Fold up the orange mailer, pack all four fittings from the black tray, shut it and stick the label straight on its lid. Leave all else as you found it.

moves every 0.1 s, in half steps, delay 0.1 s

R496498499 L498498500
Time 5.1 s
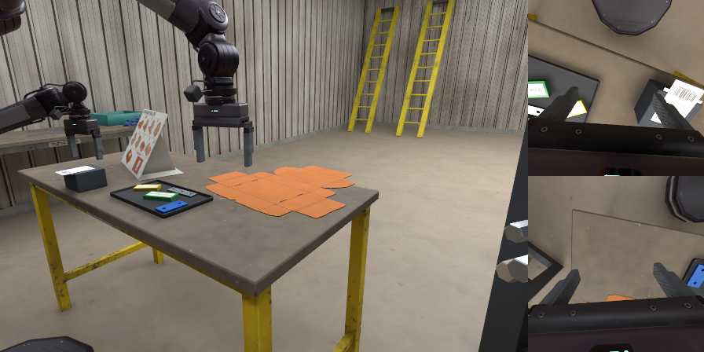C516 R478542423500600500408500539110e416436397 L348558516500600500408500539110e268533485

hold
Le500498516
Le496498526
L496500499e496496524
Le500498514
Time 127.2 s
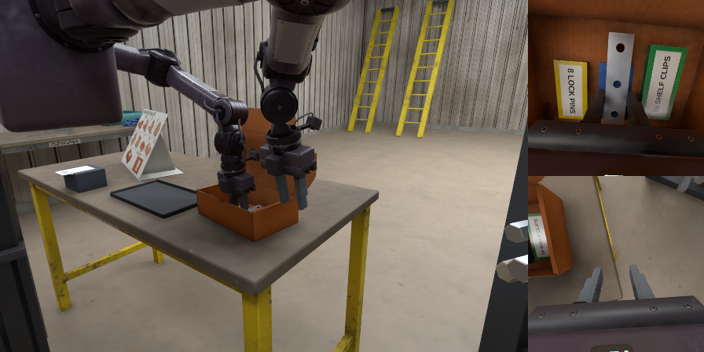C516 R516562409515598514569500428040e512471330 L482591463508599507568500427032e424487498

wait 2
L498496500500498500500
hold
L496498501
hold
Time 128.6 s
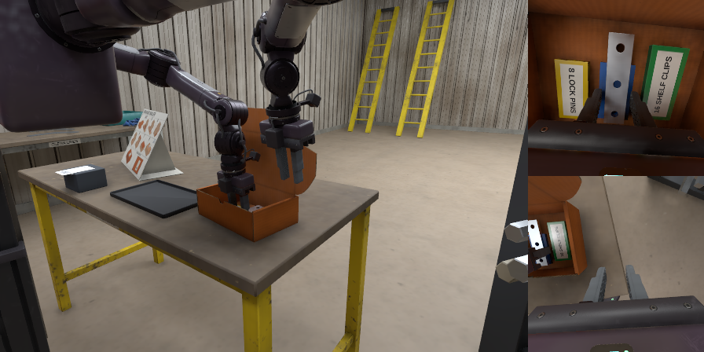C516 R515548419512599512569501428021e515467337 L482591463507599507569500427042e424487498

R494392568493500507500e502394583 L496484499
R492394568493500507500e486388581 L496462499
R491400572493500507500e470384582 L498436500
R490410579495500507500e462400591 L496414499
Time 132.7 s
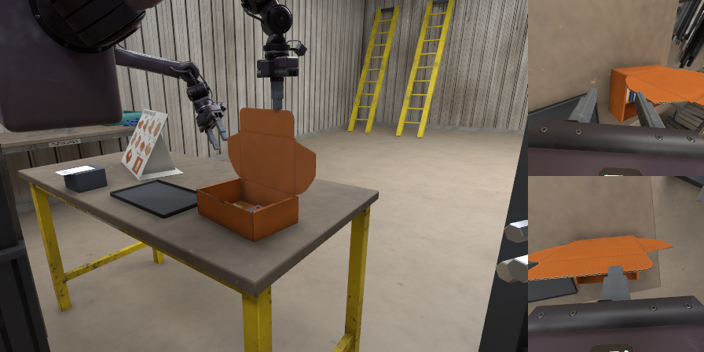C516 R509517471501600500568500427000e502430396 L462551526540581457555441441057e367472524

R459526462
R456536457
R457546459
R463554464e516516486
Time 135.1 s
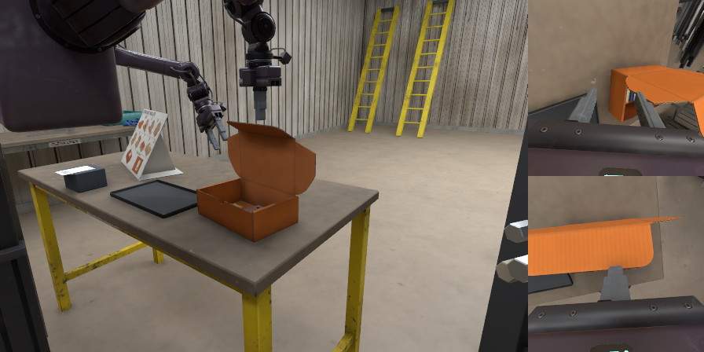C516 R499522461500600500568500427000e506431388 L462551526540581457555441441057e367472524

hold
hold
R498500498 L498498498
R496498497
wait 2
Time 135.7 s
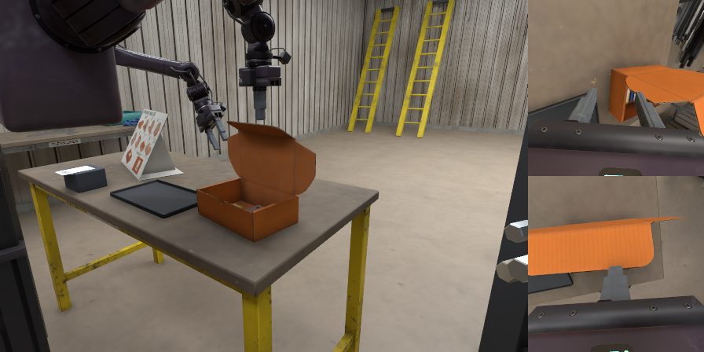C516 R498522461500600500568500427000e506431389 L462551526540581457555441441057e367472524

hold
R513490482500500500540
R529480466500500502540 L498498498
R548478450503500505540
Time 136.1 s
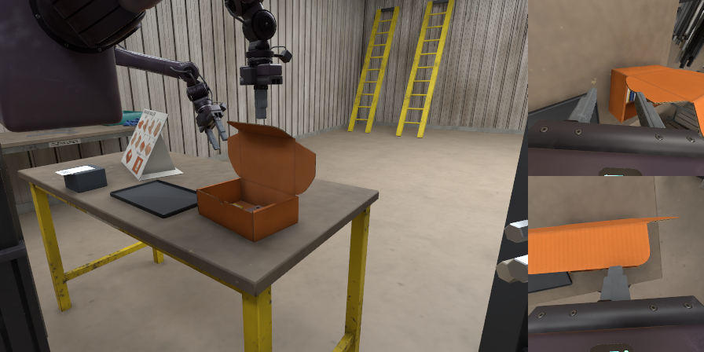C516 R500521459500600500568500427000e506430387 L462551526540581457555441441057e367472524

R561484442507500507540
R571504442514500512540
R576526449522500517531 L501498496
R579540455523500522500
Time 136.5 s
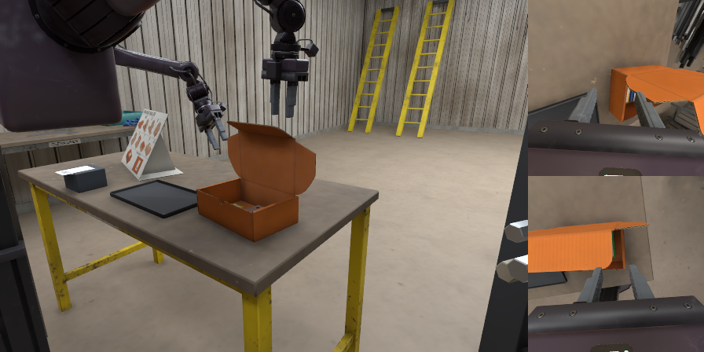C516 R514520448493599508568511428046e511433371 L462551526540581457555441441057e367472524

R579540457525500522500e524568431
R579540455525500522500e521576438
R577540457525500522500e514564458
R567548467523500522500e513554482
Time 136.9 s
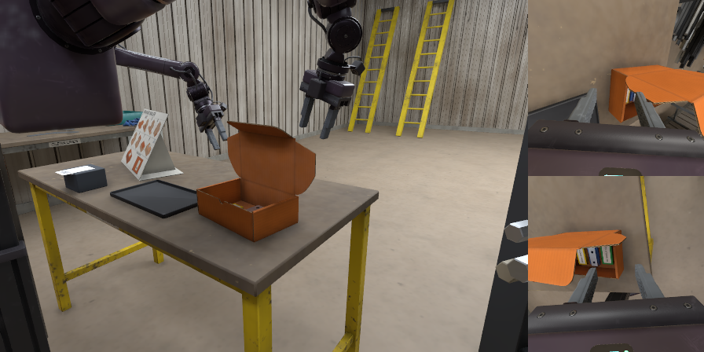C516 R532529439476593526564536432056e516447354 L462551526540581457555441441057e367473524

R555560482521500519500e516556504
R536570499518500515500
R519572511514502512500
R508558515511502508500
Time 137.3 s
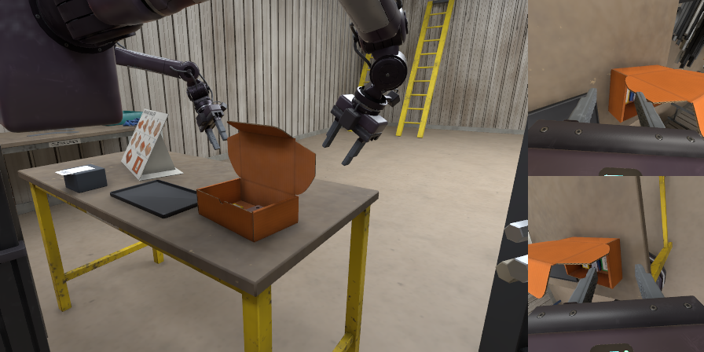C516 R543543436463584539558554439056e519459352 L462551526540581457556441441057e367472524

R502540512507500505500
R499518506
hold
R496498499
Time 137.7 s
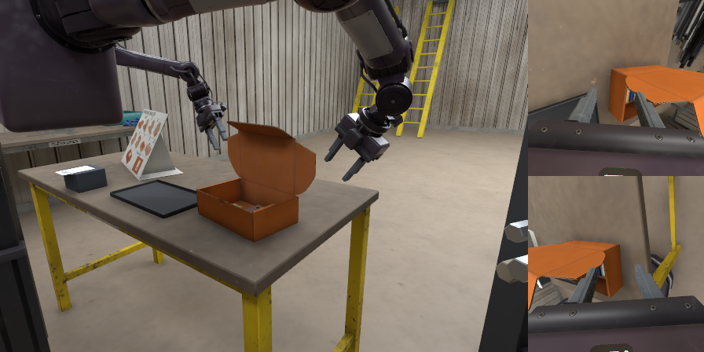C516 R544551438460581543555559441056e520464356 L462551526540581457555441441057e367472524

hold
hold
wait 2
R496498501
hold
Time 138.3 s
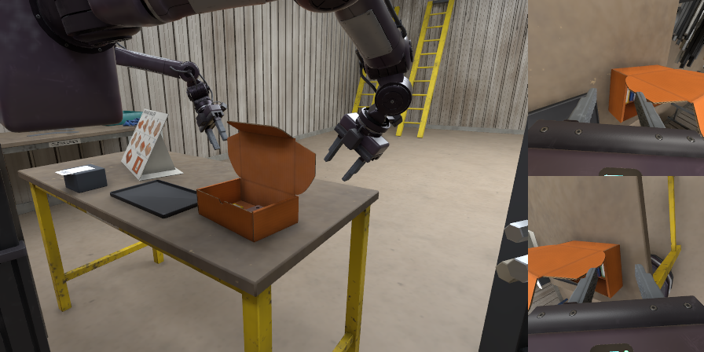C516 R544551438460581543555558441056e520464356 L462551526540581457555441441057e367472524

hold
hold
R480496511 L507498483
R465496521 L515498468
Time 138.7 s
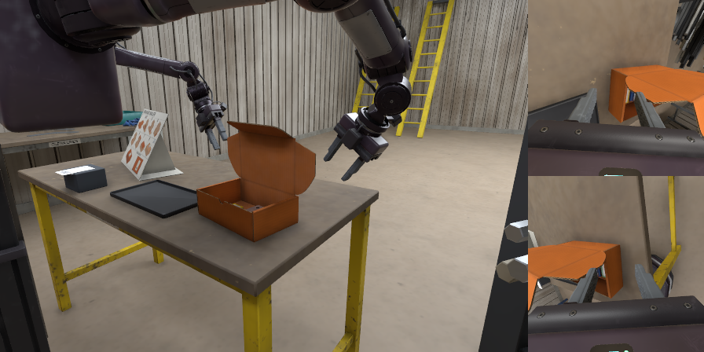C516 R544551439460581543555558441056e520464356 L462551526540581457556441441057e367472524

R467498515 L513498468
R477498507 L504498476
R480498499 L495498481
R474498496 L491500476
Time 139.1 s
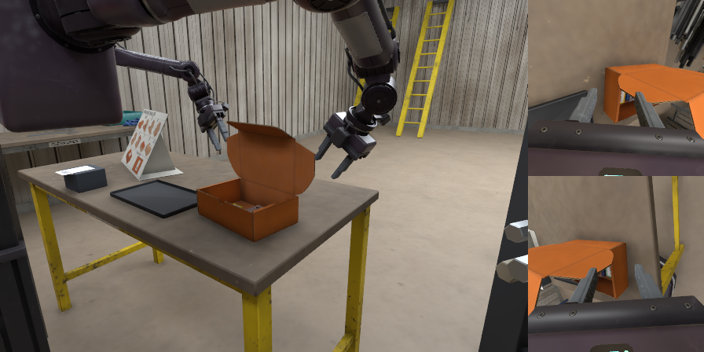C516 R538550442460581543555558440054e520465354 L464550520540581458556442441055e367473524

R471498494 L490500472
R469498491502498500500 L488500470
R468498495504492499500 L489500468503508496500
R468500497507486493500 L493500469507514493500
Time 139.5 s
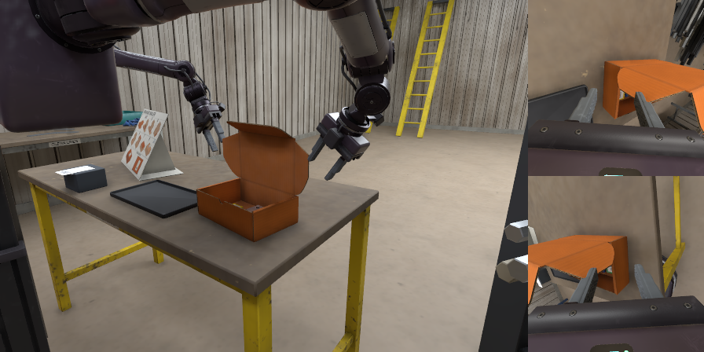C516 R533550439460581543556558441055e519465350 L461550516540581458555442441056e363473524

R469500502512478490500 L498502469510522489500
R469502506514472486500 L502502470514528484500
R472500512517464480500 L508502471519536481500
R473500518522456477500 L512502471522542477500
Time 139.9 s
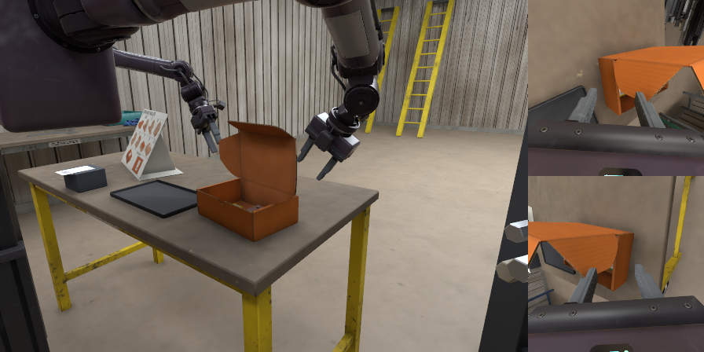C516 R527550439460581543570557458056e518465347 L461550510540581457537443427056e361473524

R474498524526446472500 L522500473526554472500
R477496531532438464500e504482527 L528496476531564466500e534482505
R480492538534432461500 L534492477536568463500
R480488540536426461500 L538488477536572459500
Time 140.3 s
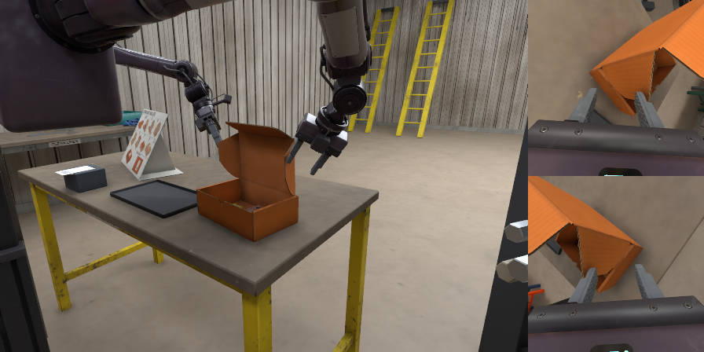C516 R523550445460581543590542504056e519463350 L467550505540581457490457410056e365471524

R480484541538422459500e507494535 L540484478539576457500
R480484541538426459500 L540482478538574459500
R477490535530446472500 L532490474527556468500
R474496528522468485500 L524498473511532477500
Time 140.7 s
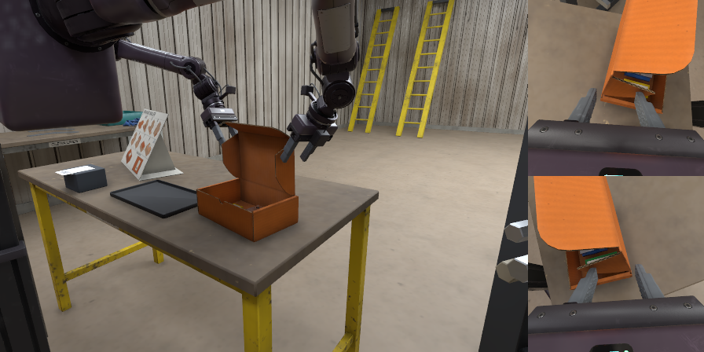C516 R519547454460581543579507561056e520460356 L476547500541581458434493425057e373467524

R473504520515486496500 L516504472502514486500
R473506516508496503500 L512506473497502492500
R476506515503500505500 L512506475495498495500
R480506513504502503500 L511504479
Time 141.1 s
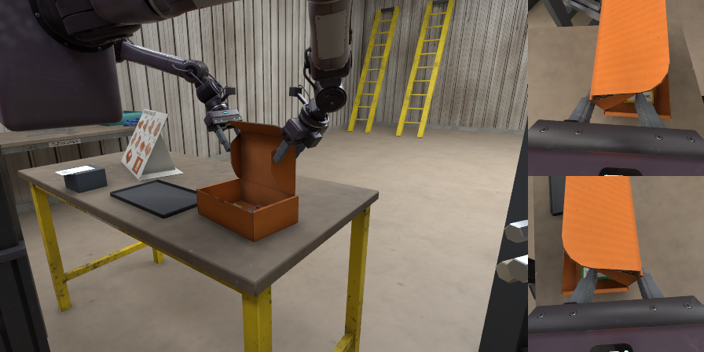C516 R513548459457578546572499569056e520461358 L479548494544578455427501431057e376468524

R487504508 L506502489498500498500
hold
hold
hold
hold
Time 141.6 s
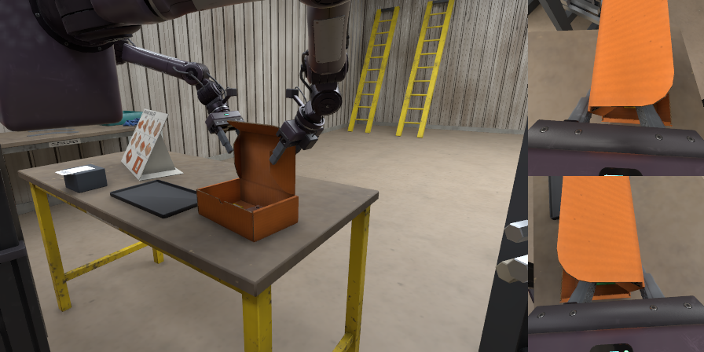C516 R512549460457577547573499568056e520462359 L481549493544577454427501432057e377469524

hold
L498500502
hold
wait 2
R503498507500500500460 L505498505500500500460
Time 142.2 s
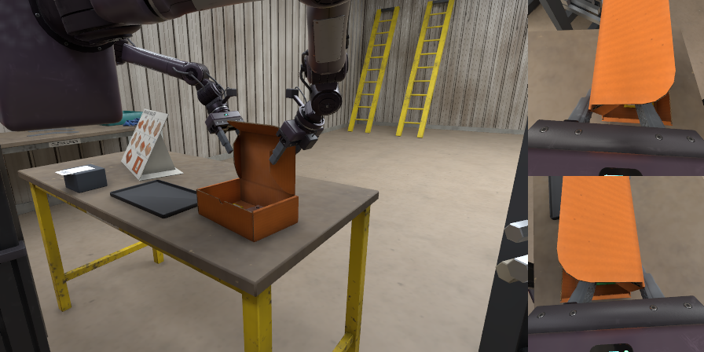C516 R512549460457577547573499568056e520462359 L481549493544577454427501432057e377469524

R510498512500500500460 L512498512500500500460
R516498516500500500460 L514498514500500500460
R514498514 L514500514
R509498509502500500490 L509498509
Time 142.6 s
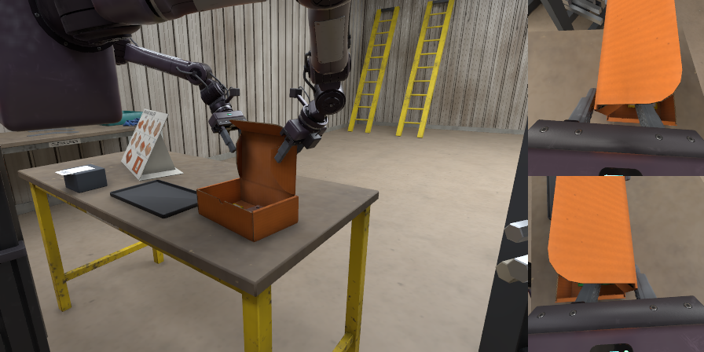C516 R514549463456577547573500569035e521462362 L483549495544577453427501432049e379469523

R503500505502500498472 L503498505500498498460
R500500500500502498500 L500498502
R496498499500502498500 L496498497
R493498495507500493500 L491498493507500493500
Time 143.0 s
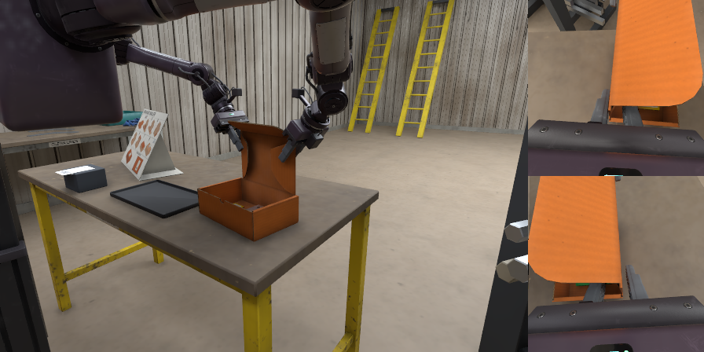C516 R515549464456577547573499569022e521463363 L485549497545576454427501431018e380469523

R487498490512500486500 L486500488512500486500
R481502481517500480500 L480502483517500480500
R477504478522502477500 L477504478522498477500
R475506476524502475500 L477506478522498475500
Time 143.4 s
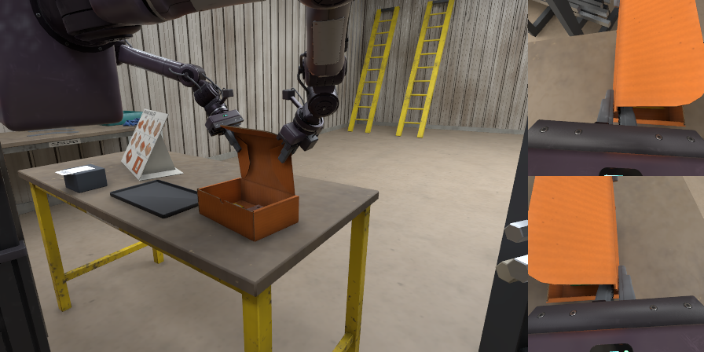C516 R513550461465576555571483568007e520463356 L482550494553576462428517433007e374470524

R475508478524502475500 L477508478522498475500
R477510480524500477500 L477510480522498475500
R477510480524500477500e485530449 L477512480522498473500
R477512480524502477500 L479514481520498473500
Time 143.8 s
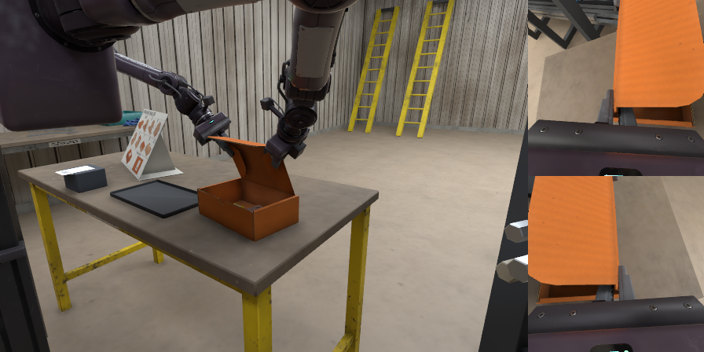C516 R508552457480570568565457563007e517467343 L477552489567570476433543439007e364473524

R479512481523502479500 L480514483518498474500e470522496
R482510483521500483500 L482512485515498478500e478516497
R486508488516500488500 L485508490513498484500
R491504493509500495500 L491504495505498491500
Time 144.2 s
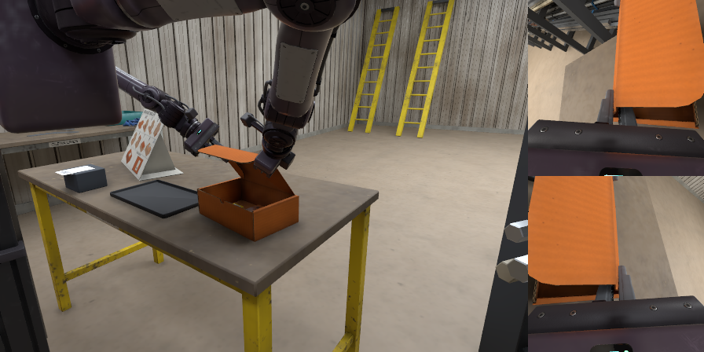C516 R504555453491561579556438554007e514473334 L473555486578561486442562447007e357477523

hold
hold
R498498498502500502540
R498498498502500502540
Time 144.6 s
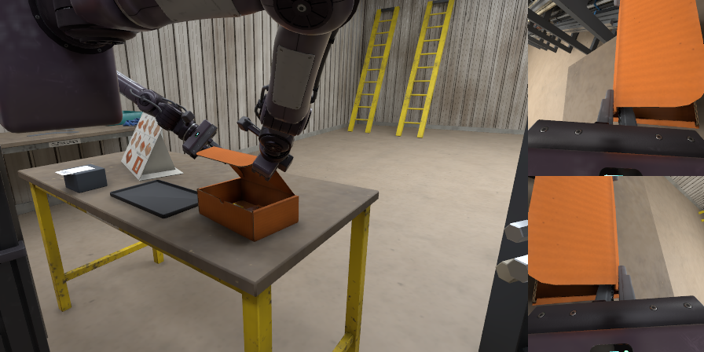C516 R504555453492560580555436553007e513474333 L473555486579560487443564448006e356478522

R496498497502500502540
R498498498502500502540
R498498498502500502540
R498496500502502500540
R498498500502500500540
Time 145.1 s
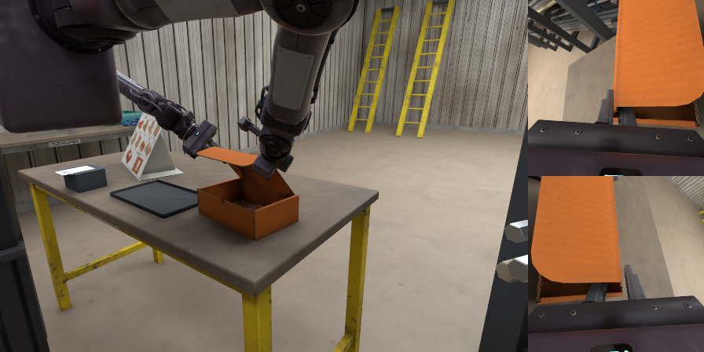C516 R504555453492559580556436553032e513474332 L473555486579560488444564448006e356478522

R498498500502500500529
R498498500
hold
hold
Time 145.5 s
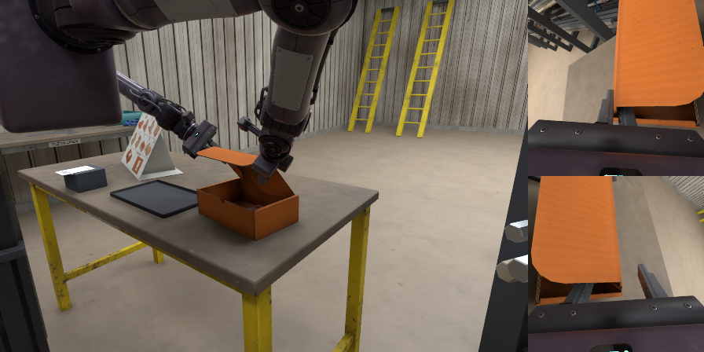C516 R504555453492559581556435552071e513474332 L473555486579560488444564448006e356478522

hold
R499498496
R503490482
R510480463
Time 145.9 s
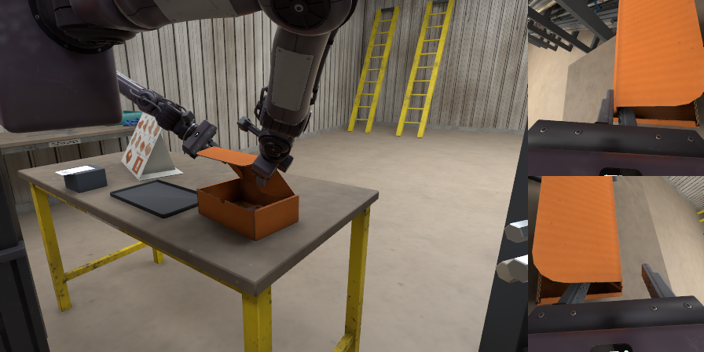C516 R504555452492559581556436552075e513474332 L473555486579560488444564448006e356478522

R516474450
R516472446498498502500
R512478459482498510500
R510484475465498517500
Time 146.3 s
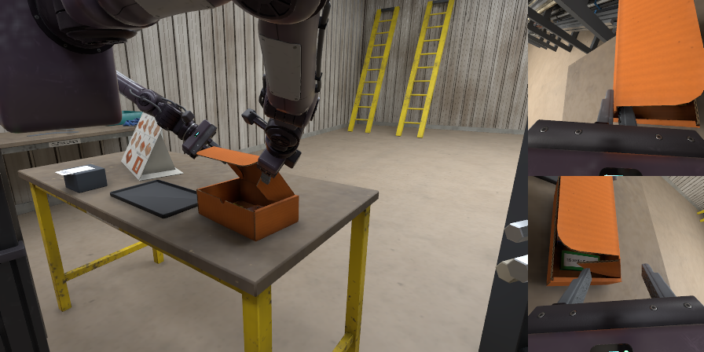C516 R507550442491560579556437554075e505473320 L473555486579560487444564448006e356478522

R507488491452496521500
R504492499446496522500
R502492498444498524500
R503490496444498524500
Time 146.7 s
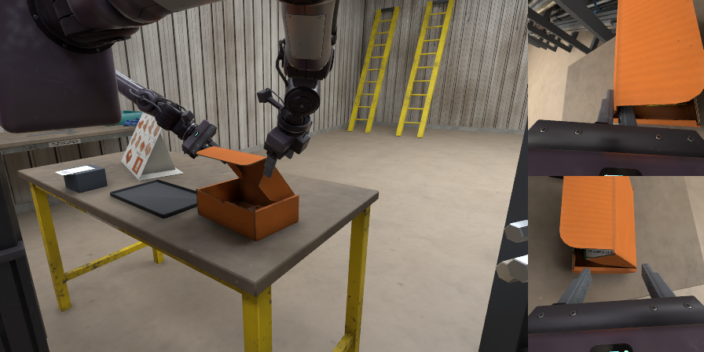C516 R509548440478581554562469572075e511469329 L473555485579560487443563447006e356478522

R501488496444496524500
R500486498442496524500
R496484501442498524500
R487484508444498520500e501458658
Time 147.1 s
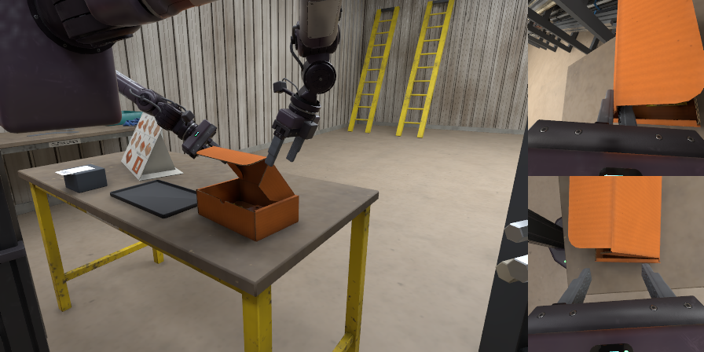C516 R510545439461591516562513577075e519460353 L473555485579560487443563448006e356478522

R463490531455500505500e487460646
R441496554467500491500e475466628
R428504560476500484500e469478613
R428506560481500481500e464488604
